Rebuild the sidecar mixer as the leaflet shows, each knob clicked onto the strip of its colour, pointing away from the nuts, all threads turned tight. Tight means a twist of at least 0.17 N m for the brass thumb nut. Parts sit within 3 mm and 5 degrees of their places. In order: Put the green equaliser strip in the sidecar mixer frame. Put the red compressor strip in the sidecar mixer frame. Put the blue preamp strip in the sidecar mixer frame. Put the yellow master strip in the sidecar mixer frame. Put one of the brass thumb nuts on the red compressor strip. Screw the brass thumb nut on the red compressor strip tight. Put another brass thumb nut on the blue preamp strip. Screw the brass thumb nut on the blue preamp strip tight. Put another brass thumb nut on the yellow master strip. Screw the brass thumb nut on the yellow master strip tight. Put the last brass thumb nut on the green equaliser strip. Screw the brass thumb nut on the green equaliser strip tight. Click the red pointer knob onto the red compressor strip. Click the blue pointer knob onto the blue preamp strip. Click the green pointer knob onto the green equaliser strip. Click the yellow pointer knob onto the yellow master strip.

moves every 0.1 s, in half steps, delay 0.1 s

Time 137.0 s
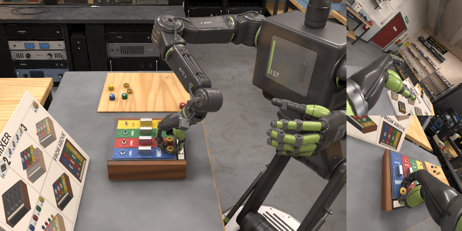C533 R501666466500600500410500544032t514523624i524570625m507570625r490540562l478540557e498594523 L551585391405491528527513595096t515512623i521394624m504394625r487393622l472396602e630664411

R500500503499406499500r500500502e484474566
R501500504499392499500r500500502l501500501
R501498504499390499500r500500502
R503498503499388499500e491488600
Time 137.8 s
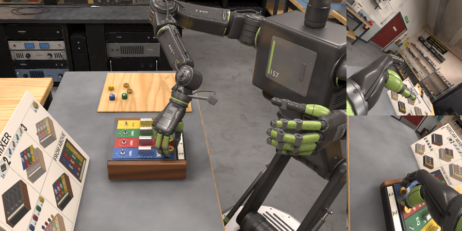C533 R501667467500600502445501417032t514523624i524571625m507570625r490540566l479539559e494586554 L551584391405491528527513595096t515512623i521394624m504394625r487393622l472396602e630664411

R500496500499438499500
R499494499497454500500
R500498500497460500500
R499498501499462501500e492532512
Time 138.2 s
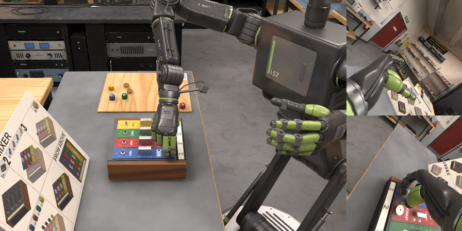C533 R501666466500600501495501400032t515523624i524571625m507570625r490540566l478539560e496578555 L551584391405491528527513595096t515512623i521394624m504394625r487393622l472396602e630664411

R499498501500460500500
R500498503500452500500e486584526
R501496501499438499500e488602519
R501498504499430499500e492600497 Le500498500
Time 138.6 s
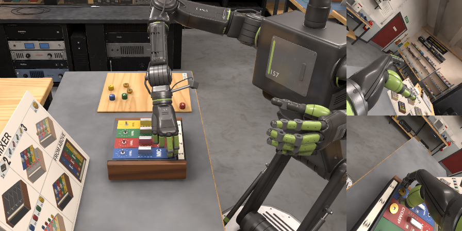C533 R501666466500600501528501404032t515523624i524571625m507570625r490540566l478539560e494595560 L551584391405491528527513595096t515512623i521394624m504394625r487393622l472396602e630664411

R500498503499420501500t500505500i500496500m500495500e496578469
R500500503499404501500
R501498501499392501500t500505500i500496500m500495500
R501496499499388501500t500504500i500496500m500495500e505508393
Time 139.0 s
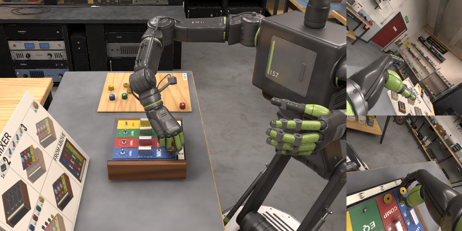C533 R500667467500600501575501433026t515526624i524568625m507567625r490540566l478539560e493606553 L550584392405491528527513595096t515512623i521394624m504394625r487393622l472396602e630664411

R500498500500398500500t500504500i500496500m500499500
R501498501501420501500t500501500i500496500
R501498504501468501500i499500500m500498499
R501498504501538501500t501506498i499499499m500495498r500500499l501500499e493492528
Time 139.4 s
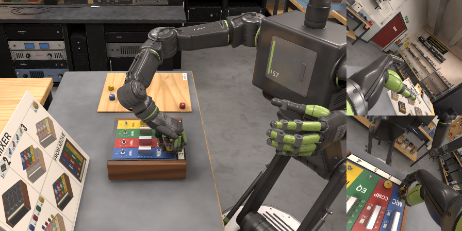C533 R501667466500600499600500501020t515529625i524564625m507565626r490540566l478539560e495608534 L551585391404491528527513595096t515512623i521394624m504394625r487393622l472396602e631664411

R501498504501586501500t501512497i499496499m500493498r500500497l501500497
R501498504501604501500t502514496i499494498
R503498503501608501500t503514496m499493497r500500497l501500497
R503498503500608500500r500500497l501500498e500474584
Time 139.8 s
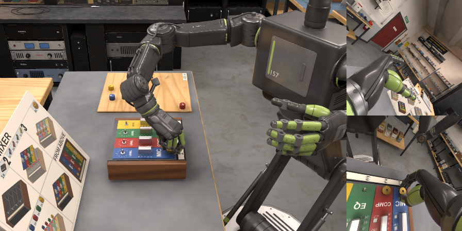C533 R501667466500600501588501453018t514530624i523563625m507563625r490540563l479539557e493607547 L551584391405491528527513595096t515512623i521394624m504394625r487393622l472396602e631664411

R503498500500598500500l500500498e501454564
R504498502500582500500r500500497l500500498
R504498502499570501500
R504498502499564501500r500501497l500501498e504458510
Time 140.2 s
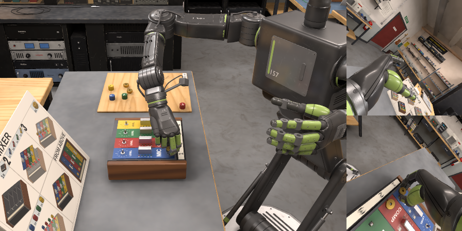C533 R500667467500600501536501407018t515530624i523563625m506562625r490540560l479539555e494600561 L551584391405491528527514595096t515512623i521394624m504394625r487393622l472396602e631664411

R504498502500560500500
R506498500500558500500e502470493
R504498502500558500500t501513497r500501499l500501498
R504498502500564500500
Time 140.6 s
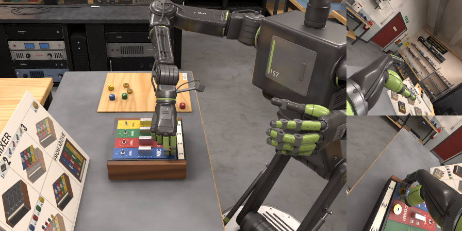C533 R501667467500600501490501400018t515530624i523563625m506562625r490540558l479540553e494593562 L550584391405491528527513595096t515512623i521394624m504394625r487393622l472396602e631664411

R503498500501578501500
R503498500500588503500m500493498r499501499l500501499
R503498500500596503500e495516429
R501498499501602501500
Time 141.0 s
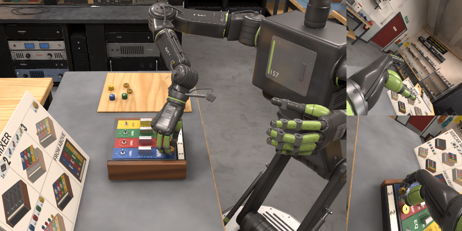C533 R501666467501600501439501421018t514530624i523564625m506563625r490541557l478541551e493596557 L551584391405491528527513595096t515512623i521394624m504394625r487393622l472396602e631664411

R501498499501606501500r500502499e504514400
R500498500500606503500
R500498500500606503500e515520406
R501498501501602501500t502510497i500496499m500495498e520496409 Le499500499
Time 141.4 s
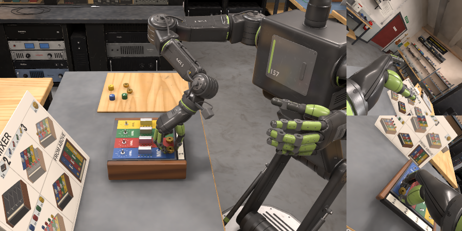C533 R501666466501600500401501487018t514530624i523563625m506562625r490543556l478542550e494600538 L551584391404491528527513595096t515512623i521394624m504394625r487393622l472396602e631664412

R501498501501580501500t501504499i500499500m500498499e521472430
R501498501501552501500t500499500i500501500m500501500r500499500e518466451
R501496501501528501500t500497500i500503500m500503500
Rt500495500i500505500m500505500
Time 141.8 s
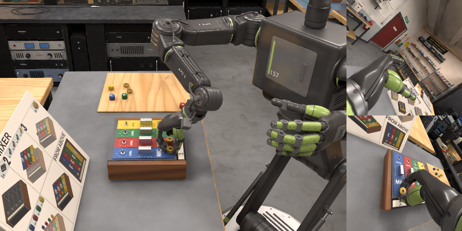C533 R501667466501600500412501547020t514529624i524564625m506564625r490543556l478542550e498596523 L551584391405490528527513595096t515512623i521394624m504394625r487393622l472396602e630664411

Rt501494500i500507500m500507500r500499504l501498502
Rt501496500i500505500m500505500l501498505
R500498503499496501500i500501500m500502500r500498507l501497505
R500498503499482501500r500500504l500499505
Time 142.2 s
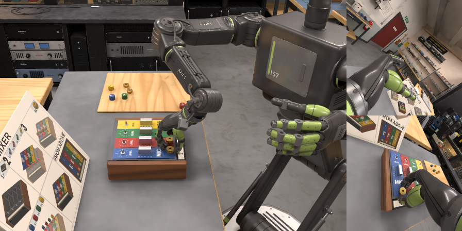C533 R501666466501600500413501549033t515523624i524571625m506571625r490542559l479540554e498596522 L551584391405491528527513595096t515512623i521394624m504394625r487393622l472396602e630664411

R500498503500462500500r500500504
R500498503500432500500r500500502l500500503e486480545
R500498503499404499500r500500502e482474570
R500498503499392499500e484474584
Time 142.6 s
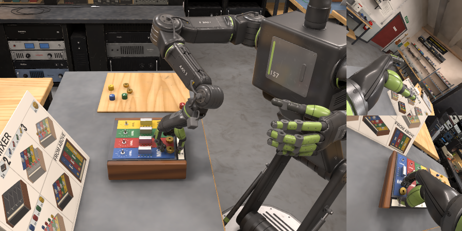C533 R501666466500600500401500511032t515523624i524570625m506570625r490541564l478539558e496592532 L551584391405491528527513595096t515512623i521394624m504394625r487393622l472396602e631664411

R501500504499388499500r500499501l500500501
R503498503499388499500r500499501e492488602
R503498503497390500500
R501496501496400498500e503484575
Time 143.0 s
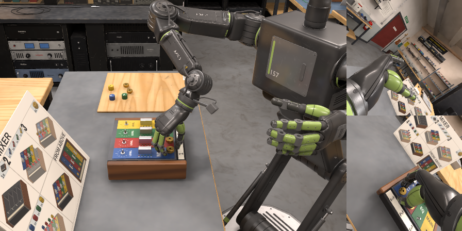C533 R501667466500600502426501433032t515523624i524570625m506570625r490540566l478539559e494589552 L551584391405491528527513595096t515512623i521394624m504394625r487393622l472396602e630664411

R501498501497408497500
R501496501499422499500e511452509
R500496500497442500500
R499494499497454500500
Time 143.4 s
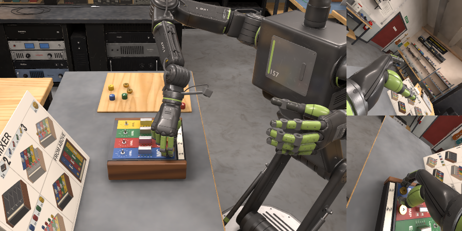C533 R501667467500600502481502402032t515523624i524570625m506570625r490540566l478539559e496581556 L550584391405491528527513595096t515512623i521394624m504394625r487393622l472396602e631664411

R500498500497458500500e499508501
R500496500497458500500e491546519
R500498503500456500500e487572525
R500498503500444500500e488592516
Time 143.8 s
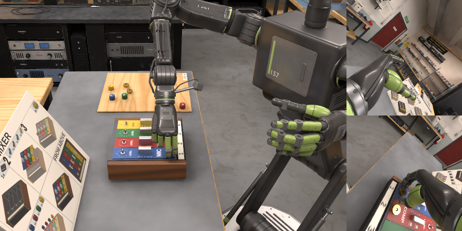C533 R501666466500600501513501401032t515523624i524570625m506570625r490540566l478539559e494588559 L551584391405491528527513595096t515512623i521394624m504394625r487393622l472396602e630664411

R500498503500434500500e490598504
R500498503497428500500t500505500i500497501m500495500e495586483
R500498503499414501500
R501500501499398501500t500505500i500496500m500495500
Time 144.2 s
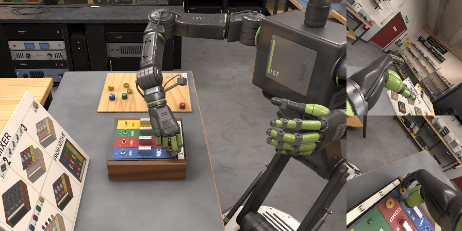C533 R500666467500600501553500415030t515524624i524569625m506569625r490540566l478539559e493603559 L550584391404491528527514595096t515512623i521394624m504394625r487393622l472396602e631664411

R501496499500390500500t500505500i500494500m500495500
R501498501500390500500t500504500i500494500m501500500
R501498501500408500500t500499500i500495500m500501500e513500410
R501498501501438501500t500502499i500498499m500498499
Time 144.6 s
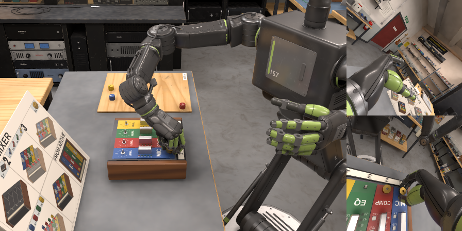C533 R501667467500600500598500478020t515529625i524564626m506564626r490540566l478539559e494609540 L550584391404491528527513595096t515512623i521394624m504394625r487393622l472396602e630664411

R500496503500504503500t500509498i499497499m500495499r500500499l501500499
R500498503500568503500t500515496i499495498m500493498r500500497l501500497e488494562
R500498503501598501500t500512497i499496499m500495499
R501496501501604501500t502511497i499495498m500494498r500500497l501500497
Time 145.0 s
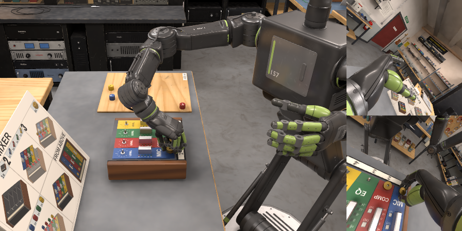C533 R501667467500600500598500479018t515530624i524563626m506563625r490540565l479539558e494608540 L551585391405491528527513595096t515512623i521394624m504394625r487393622l472396602e631664411

R503498500500606500500t503512496i499494498m499493497r500500497l501501497e498480588
R503498500500604500500t503514496i499493498m499492497
R503496500500590500500r500500497l500500498e503460554
R503498500499574501500r500500497l500500498
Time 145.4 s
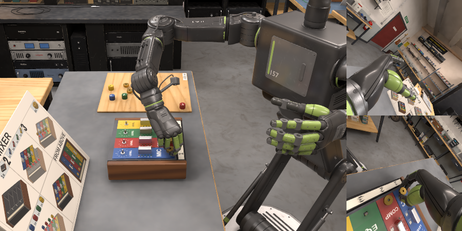C533 R501667467500600501547501412017t514530624i524562625m506563625r490540560l479540554e493602561 L551584391405491528527513595096t515512623i521394624m504394625r487393622l472396602e631664411

R503498500499564501500
R501498501500560500500t503515496r500501498l500501498e503458500
R501498501500560500500
R504498502500560500500
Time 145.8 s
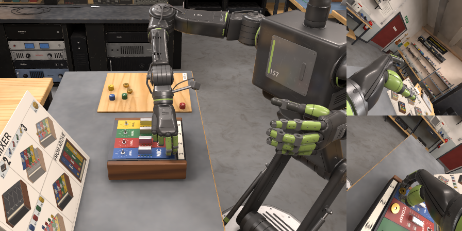C533 R501667467500600501506501400017t514530624i524562625m506562625r491540558l479540552e494595563 L551584391405491528527513595096t515512623i521394624m504394625r487393622l472396602e631664411

R503498500501560499500r499501499l500501499
R501500501503570500500
R501498501501582501500
R501498501501592501500r500502499l500501500e494516443
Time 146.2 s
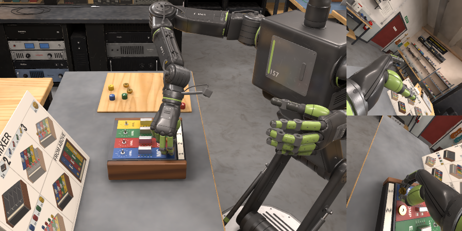C533 R501667467501600501460501408017t514530624i524562625m506563625r490541557l478541551e494595561 L550584391405491528527513595096t515512623i521394624m504394625r487393622l472396602e631664411

R501498501501600501500
R500498500501604501500e501514405
R500498500501606501500
R499498501501608501500e512518400
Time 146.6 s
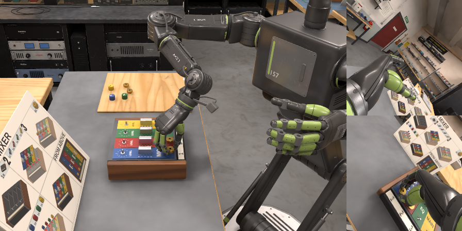C533 R501667466501600500409501458017t515530624i524562625m506562625r490543556l478542551e493599546 L551584391405491528527513595096t515512623i521394624m504394625r487393622l472396602e630664411

R500498503503606500500e521500403 Le503500500
R501498501503592500500t502508498i499497499m500497499e521474419
R501498501503566500500t500501500i500501500m500501500e522460437
R500498503503540500500t500498500i500502500m500502500e515472463
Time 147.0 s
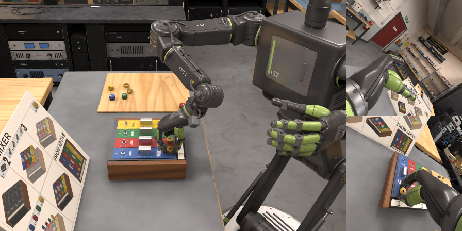C533 R501667466500600499407500538018t514530624i524562625m506563625r490543556l478542551e498596524 L551584391404491528527513595096t515512623i521394624m504394625r487393622l472396602e631664411

R501498504501518499500t501496500i500504500m500504500
Rt501493500i500508500m500507500r500499502l500499501
Rt501495500r500497503l501498505
Ri500504500m500503500r500499505l500499503
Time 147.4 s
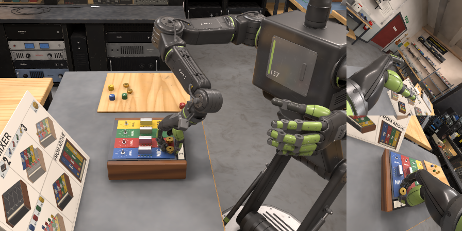C533 R501667466500600500413500549029t515524625i524568625m506569625r490542557l478541552e498595522 L551584391405491528527513595096t515512623i521394624m504394625r487393622l472396602e631664411

R501498501500498500500r500499503l501499506
R501498501500486500500m501500500r500500502l500499504
R501498504500468500500r500500502
R500498506500438500500t500501500r500500502l500500502e488480540
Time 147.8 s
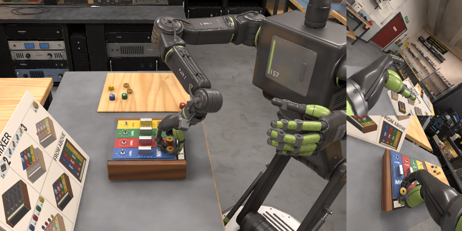C533 R501667466500600500411500545033t515523625i524570625m506570625r490541561l479540557e498595523 L551584391405491528527513595096t515512623i521394624m504394625r487393622l472396602e631664411

R500498503499408499500r500500502
R500498503499394499500r500500502l501500501e483474583
R501498504499390499500r500500502
R503498503499390499500r500500502e491484600
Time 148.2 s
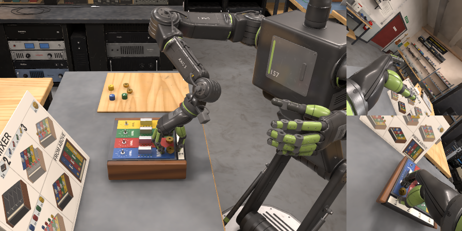C533 R501667466501600500401501484032t515523625i524570625m507570625r490541563l478540559e495590535 L551584391405491528527513595096t515512623i521394624m504394625r487393622l472396602e631664411

R503498503499390499500
R501498501497398500500r500499501e502486579
R501498501496406498500
R501498501497418497500e510456518
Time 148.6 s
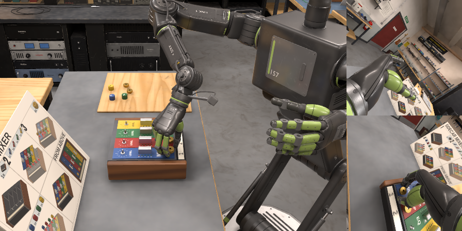C533 R501667467500600501444501417032t515524625i524570625m507570625r490541565l479539560e494587554 L551584391405491528527513595096t515512623i521394624m504394625r487393622l472396602e631664411

R500496500499440499500
R499494499497456500500
R500496500497460500500
R497496500499460501500e495520507
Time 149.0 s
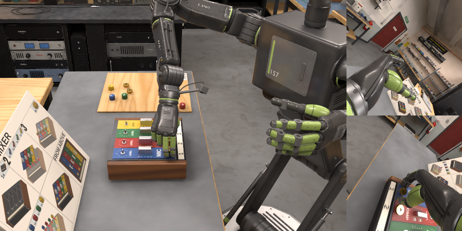C533 R501667467500600501490501400032t515524625i524570625m507570625r490540566l479539559e496579556 L551584391405491528527513595096t515512623i521394624m504394625r487393622l472396602e631664411

R499498501500460500500e488558522
R501500504500450500500e485586525
R503498503500440500500e488592516
R500498503499434499500e492588497
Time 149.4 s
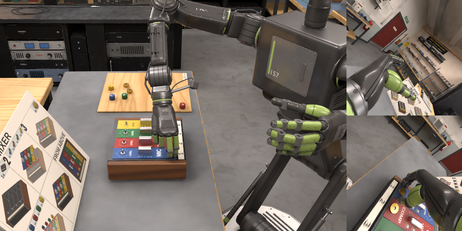C533 R501667466500600501523501403032t515524625i524570625m507570625r490540566l479539559e494589559 L551584391405491528527513595096t515512623i521394624m504394625r487393622l472396602e631664411

R500498503497422500500t500505500i500495500m500495500
R501496501499404501500
R503498500499392501500t500505500i500495500m500495500
R500500500500390500500t500505500i500495500m500495500
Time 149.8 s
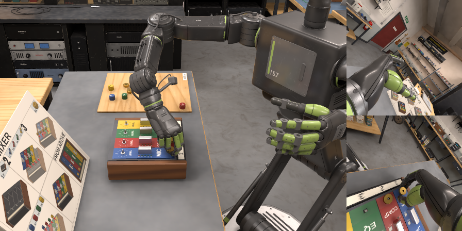C533 R500667467500600500573501432025t515527625i524567625m507567625r490540566l479539559e493604553 L550584392405491528527513595096t515512623i521394624m504394625r487393622l472396602e631664411

R500500500500402500500i500495500m500495500e511506401
R501498501501424501500t499500500i500497500m499500500
R501498504500474503500t500506498i499498499m500498499
R501500504501544501500t500512496i499496498m500496497r500501498l500500498
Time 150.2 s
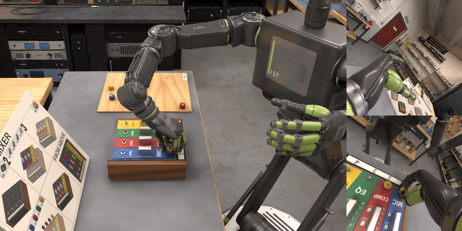C533 R501667466501600500600499497020t516529625i524563626m506564626r490540566l479539559e495606535 L551584391404491528527513595096t515512623i521394624m504394625r487393622l472396602e631664411

R501498504501590501500t500514496m500495498r500500497e489494583
R501498504501602501500t501511497r500500497l501500497
R501498501501604501500t503512497i499496499m499495498r500500497
R503498500500602500500t504513497i499495499m500493498r500500497l501501498e500468575
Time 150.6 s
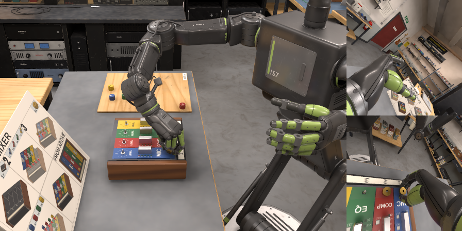C533 R501667467500600501585501448018t513531624i524563625m506564625r490540563l479539557e493606548 L550584392405491528527513595096t515512623i521394624m504394625r487393622l472396602e631664411

R503498500500594500500t504513496i499494498r500500497l500500498
R503498500500576500500r500500497l500500498e504450529
R503498500499564501500l500500498
R503498500499560501500i499495499r500501497l500501498
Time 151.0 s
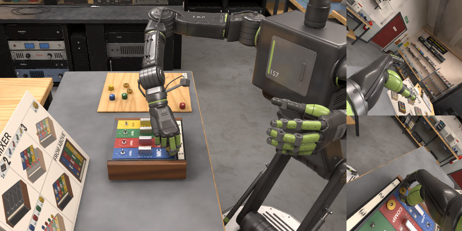C533 R500667467500600501533501406017t515531624i524562625m507563625r491540560l479540555e494597560 L551584392405491528527514595096t515512623i521394624m504394625r487393622l472396602e631664411

R504498502500556500500e505456493
R504498502500554500500
R504500502500554500500m499494497r499501499l500501498
R503500500500556500500
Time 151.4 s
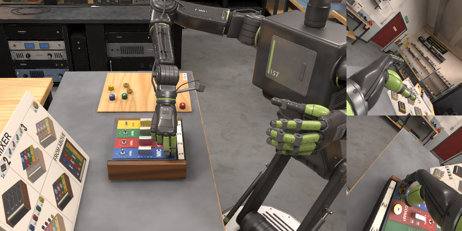C533 R501667467500600501491501400017t515531624i524563625m507563625r491541557l479541552e494589561 L550584391405491528527513595096t515512623i521394624m504394625r487393622l472396602e631664411

R503500500503568500500
R503498500503582500500r500502499e493518463
R501498501501594501500
R500500500501600501500e497512419
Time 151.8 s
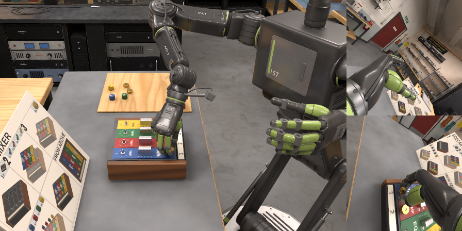C533 R501667467501600501444501417017t515531624i524563625m506563625r490542556l478542551e494592557 L551584392405491528527513595096t515512623i521394624m504394625r487393622l472396602e631664411

R500500500501604501500
R500498500503606503500e510514397
R500498500504606502500
R499498501503604500500m500495498
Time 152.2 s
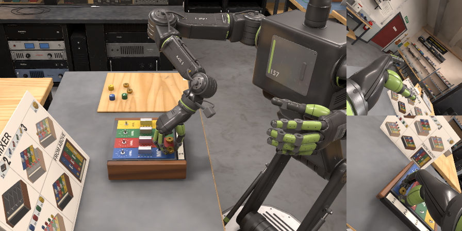C533 R501667466501600499402501480017t515530624i524562625m506562624r490543556l478542551e494595539 L551584391405491528527513595096t515512623i521394624m504394625r487393622l472396602e631664411

R500498503503588500500t501506498i500498499m500498499e518512433
R500498503503564500500t501500500i500501500m500501500e518482446
R500498503501538501500t501498500i500503500m500502500e513474467
Rt501496500i500505500m500504500
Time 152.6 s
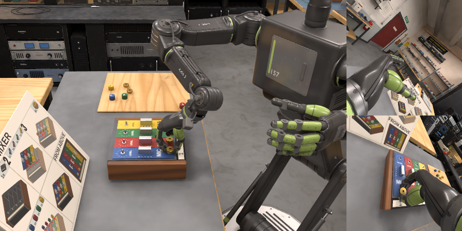C533 R501667466500600499410501543019t514529624i524562625m506563625r490543556l478542551e497597524 L551584391404491528527513595096t515512623i521394624m504394625r487393622l472396602e631664411

R501496504t501495500i500507500m500506500r500498502l500499502
R501498504501500499500t500495500r500499504l500499503
Rt500498500r500497505l501498506
R503498503500490500500r500499506l500500504
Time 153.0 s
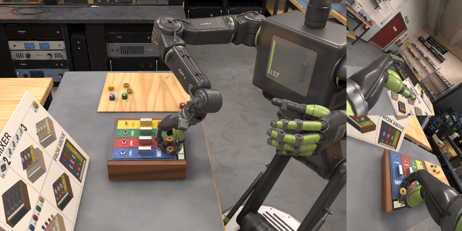C533 R501667466500600500413500548030t515524624i524569625m506569625r490542558l478541552e498595522 L551584391405491528527513595096t515512623i521394624m504394625r487393622l472396602e631664411

R503498503500472500500l500500502
R500498503499444499500r500500504l500500502
R500498503499414499500e484476560
R500498506500398500500r500500502
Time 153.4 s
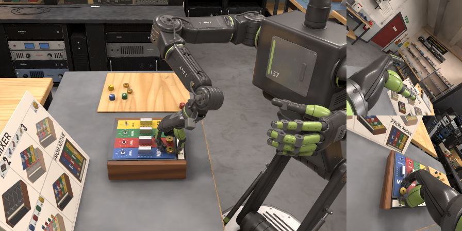C533 R501667466501600500402501519031t515524624i524570625m506570625r490540564l478540557e496592530 L551585391405491528527513595096t515512623i521394624m504394625r487393622l472396602e631664411

R501498504500392500500l500500501e486482588
R503500503499392499500l500500501
R503498503497392497500e497488595
R501498501499396499500
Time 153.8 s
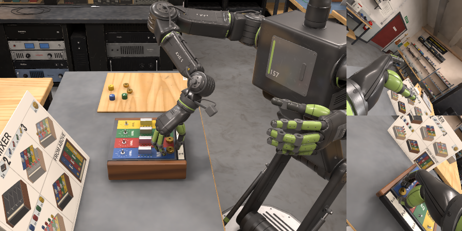C533 R501667466500600501413501450031t515524624i524570625m506570625r490540566l478540558e494590545 L551584391405491528527513595096t515512623i521394624m504394625r487393622l472396602e631664411

R501496501497402500500e505478560
R501498501497414497500l501499501e510458526
R500496500497436497500
R499496499497452500500e509462489
